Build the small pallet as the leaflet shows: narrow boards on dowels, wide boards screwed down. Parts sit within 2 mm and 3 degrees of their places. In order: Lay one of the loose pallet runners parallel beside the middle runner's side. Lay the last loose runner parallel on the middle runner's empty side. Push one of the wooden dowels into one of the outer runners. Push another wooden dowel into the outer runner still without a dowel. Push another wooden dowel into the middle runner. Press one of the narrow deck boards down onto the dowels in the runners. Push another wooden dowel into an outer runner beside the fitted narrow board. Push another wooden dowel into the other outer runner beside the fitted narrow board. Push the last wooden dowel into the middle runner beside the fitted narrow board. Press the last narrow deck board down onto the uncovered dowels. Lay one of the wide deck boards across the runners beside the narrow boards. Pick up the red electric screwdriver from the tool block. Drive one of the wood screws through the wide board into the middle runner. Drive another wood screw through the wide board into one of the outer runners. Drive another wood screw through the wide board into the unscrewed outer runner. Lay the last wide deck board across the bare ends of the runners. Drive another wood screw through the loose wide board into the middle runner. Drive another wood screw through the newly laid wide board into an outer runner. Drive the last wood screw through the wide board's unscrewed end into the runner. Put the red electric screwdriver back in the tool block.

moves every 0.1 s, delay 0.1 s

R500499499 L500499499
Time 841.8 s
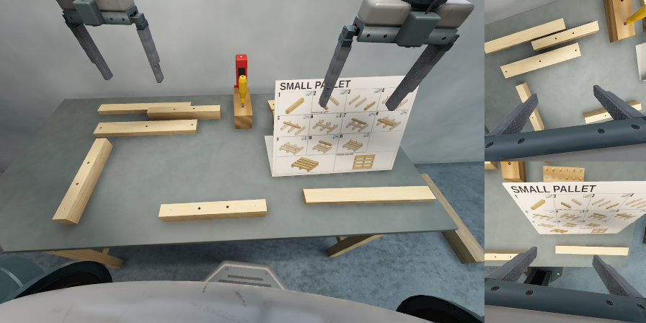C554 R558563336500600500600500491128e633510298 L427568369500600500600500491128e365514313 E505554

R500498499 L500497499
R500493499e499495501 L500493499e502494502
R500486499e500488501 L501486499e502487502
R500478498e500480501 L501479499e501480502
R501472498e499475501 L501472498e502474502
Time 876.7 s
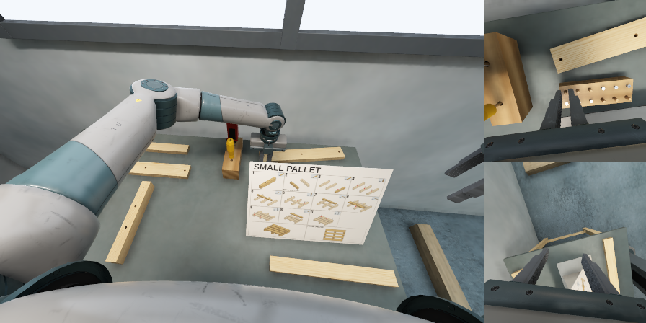C554 R640614314500600500452500412076e664549232 L521667369499600500600501491015e443573348 E505554

L499503499e503502499
hold
hold
hold
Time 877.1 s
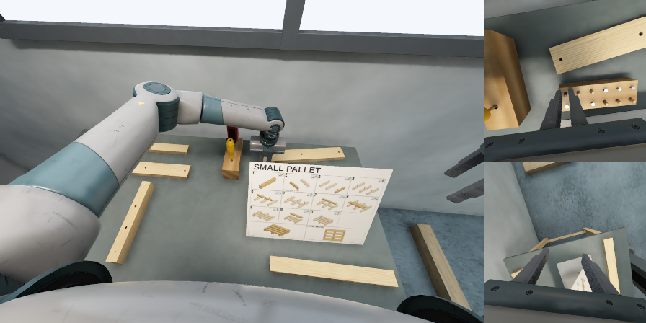C554 R640615314500600500452500412076e664549232 L521671369500600500600500491015e444574348 E505554

L499499499500500500484
hold
hold
hold
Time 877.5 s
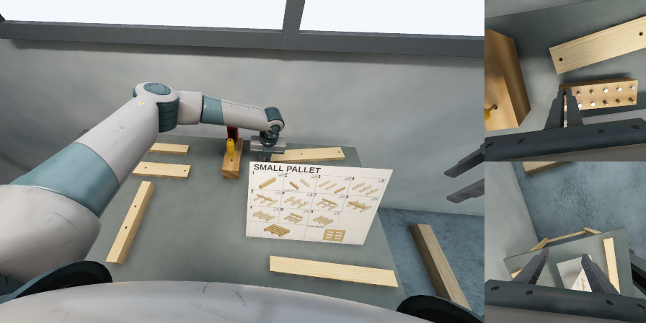C554 R640615314500600500452500412076e664549232 L521671369499600500600501491006e444574348 E505554

L499490499
L499475499
L499460499
L498451497e494470506
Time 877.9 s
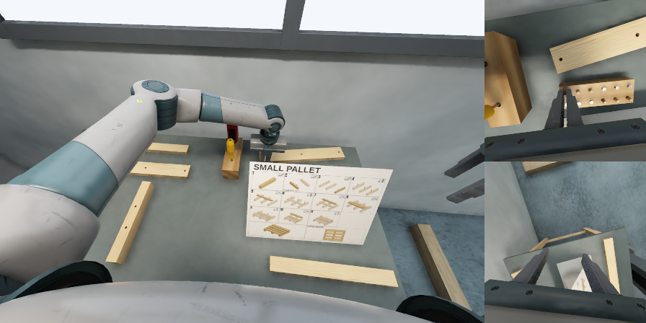C554 R640615314500600500452500412076e664549232 L521667369499600500600501491006e443573348 E505554

L497447490e492466506
L495443478
L486446468
L470453463
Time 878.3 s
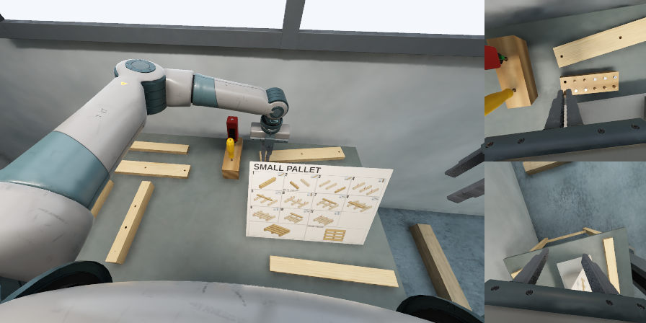C554 R640614314500600500452500412076e664549232 L520650365500600501600500491006e440562350 E505554

L453466464
L439480469
L431491475e434491491
L427499479e432494487
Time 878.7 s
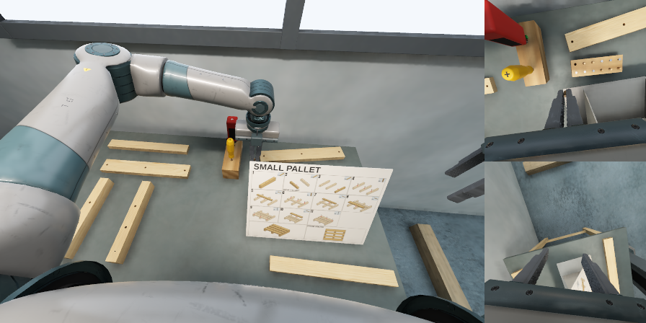C554 R640614314500600500452500412076e664549233 L508640356500600501600500491006e425554350 E505554

L426503481499500500500e432496483
Re500499503 L426505482
L426505483
L426505483
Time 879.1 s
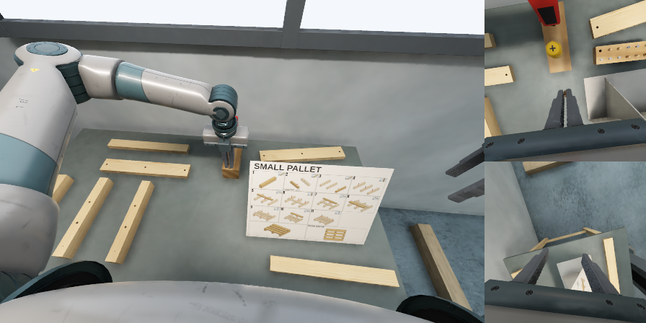C554 R640614314500600500452500412076e664549232 L483640349500600501600500491006e403551345 E505554

L426506483
L426506483
L426506483
L426506483
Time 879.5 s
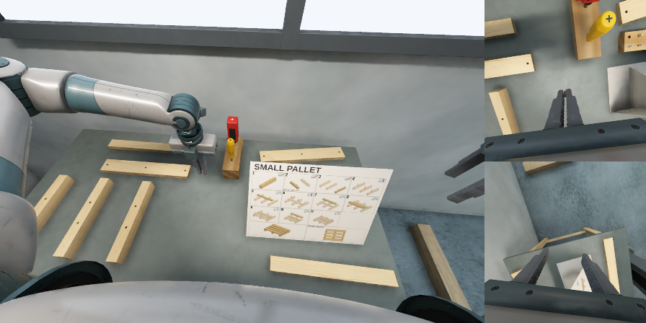C554 R640614314500600500452500412076e665549232 L459642344501600500600500491006e380552334 E505554

L426506483e441498448
L426506483
L426505483
L426505484
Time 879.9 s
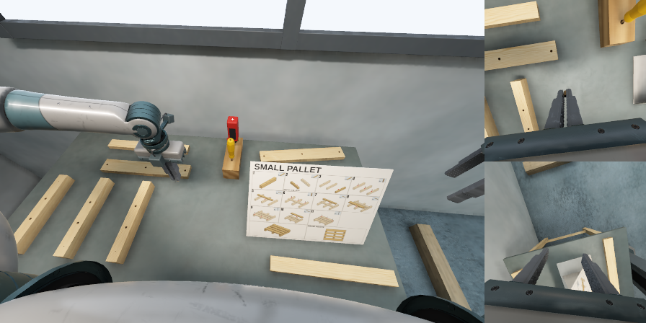C554 R641614314500600500452500412076e665549232 L439644340500600500600500491006e360552317 E505554

L426505484
L426506483
L426506483
L426506483
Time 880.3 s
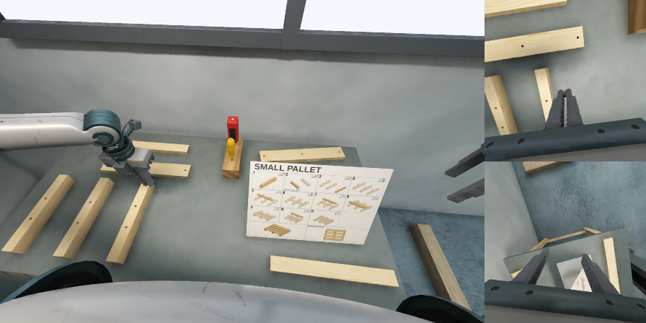C554 R641614315500600500452500412076e665549233 L412646334501600500600499491006e344553295 E505554

L426506483
L426506483
L427505483
L427505484
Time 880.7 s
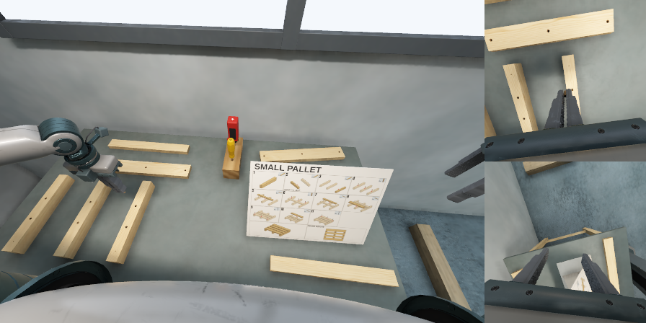C554 R641614315500600500452500412076e665549233 L391648330501600500600499491006e335553272 E505554

L426505484
L426506484
L426506484e497501456
L426506483e499502460
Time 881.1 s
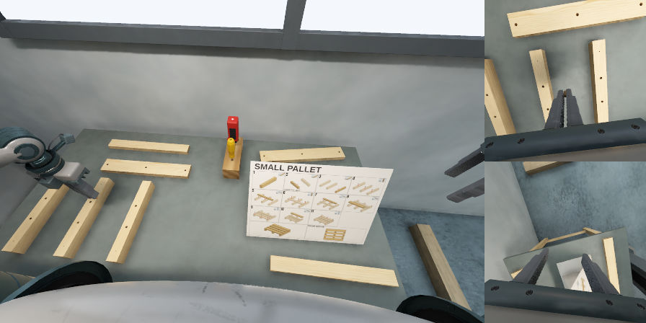C554 R641614315500600500452500412076e665549233 L365650325501600500600499491006e331552254 E505554

L427505483e499502465
L427505483e500501473
L427506483e501502478
L427505484
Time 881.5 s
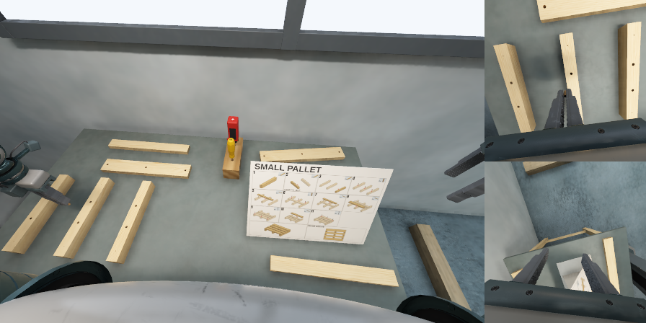C554 R641614315500600500452500412076e665549233 L341653320501600500600499491006e331553242 E505554

L427505484
L427505484
L432508484
L441511486
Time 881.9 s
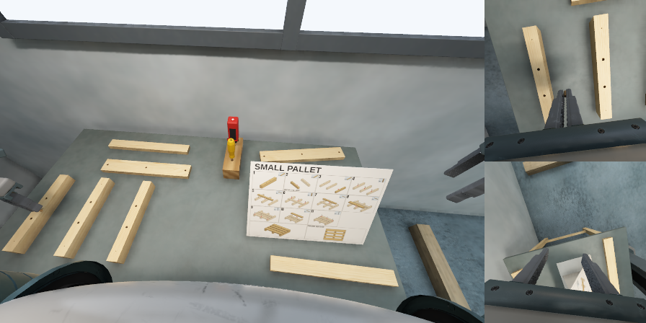C554 R641614315500600500452500412076e665549233 L318655315501600500600499491006e331553238 E505554

L456511490
L474508494
hold
hold
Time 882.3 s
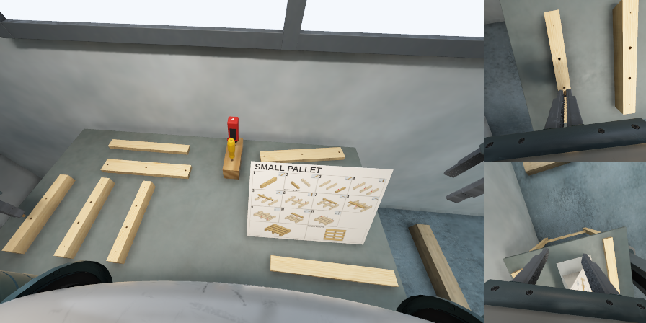C554 R641614315500600500452500412076e665549233 L304658312501600500600499491006e331553240 E505554

L500499499
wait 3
L501499499
L502499499
hold
hold
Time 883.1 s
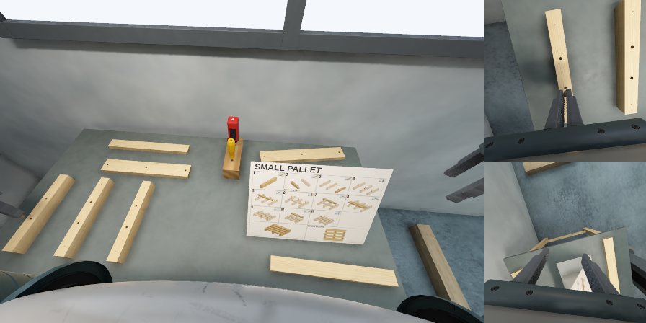C554 R641614315500600500452500412076e665549233 L304659312500600500600500491006e331553241 E505554

hold
L500509500
L500518500e500504511
L500520500
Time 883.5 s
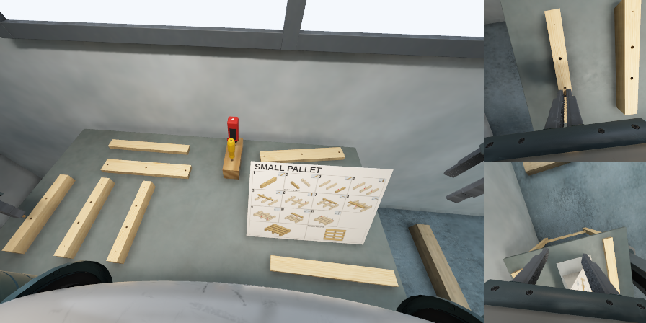C554 R641614315500600500452500412076e665549233 L304659312500600500600500491006e331553241 E505554

L500516500
L500511500
L500508499
L500505499
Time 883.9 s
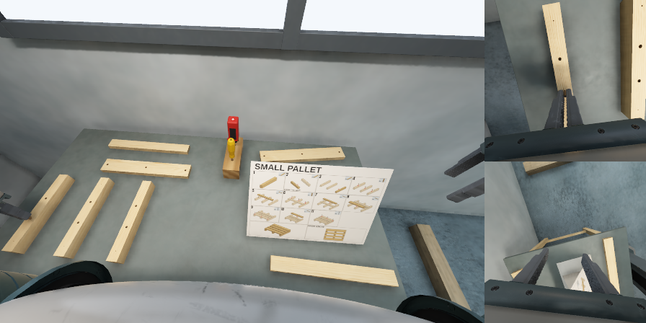C554 R641614315500600500452500412076e665549233 L304665312500600500600500491006e331554244 E505554

hold
hold
hold
L500501499500500500510
hold
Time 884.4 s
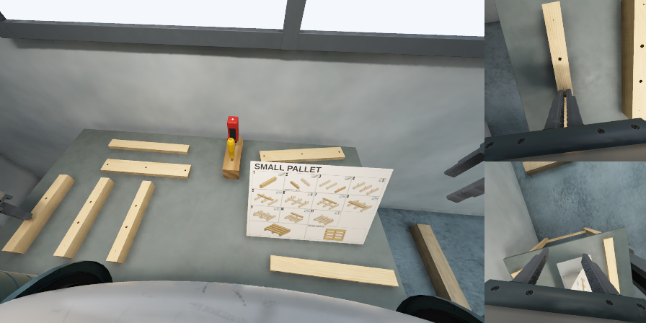C554 R641614315500600500452500412076e665549234 L304666312500600500600500491006e331554245 E505554

hold
hold
L501497498
L501489499
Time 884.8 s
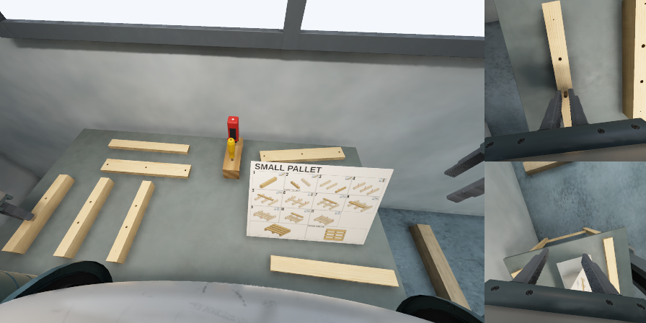C554 R641614315500600500452500412076e665549233 L304666312500600500600500491016e331554245 E505554

L500482499
L494483500
L489489500
L489498500
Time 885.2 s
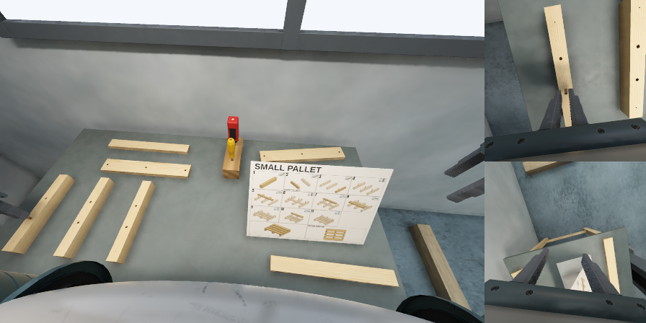C554 R641614315500600500452500412076e665549233 L303662312500600500600500491016e331554243 E505554

L493505500
L497511499
L499516499
L500519499
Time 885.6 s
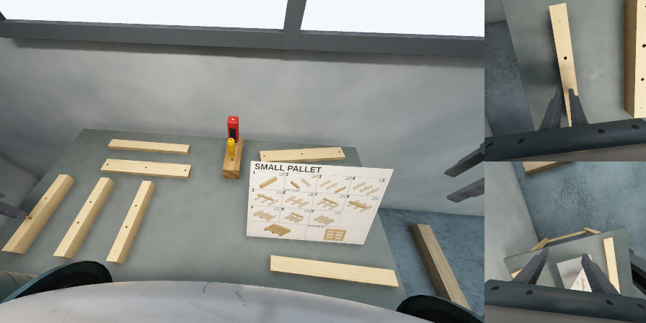C554 R641614315500600500452500412076e665549233 L301663312500600500600500491016e331554245 E505554

L500522499
L500520499
hold
hold
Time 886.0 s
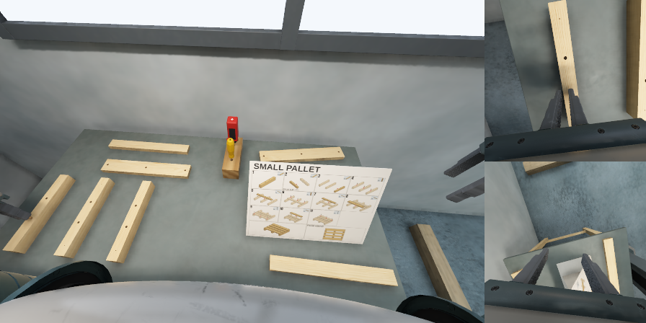C554 R640615315500600500452500412076e664549234 L299666313500600501600500491016e330554249 E505554

hold
hold
E509500
E533500
E565500
